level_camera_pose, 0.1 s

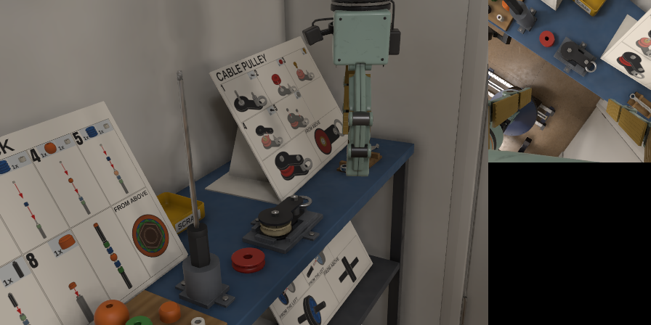R 164 340 841, -3 100 1, 14 -1 99, 176. Camera 495, -3 38 92, 100 7 0
R541585460497600501514499599176

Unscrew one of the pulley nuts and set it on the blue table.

R541585459500600500509500600176
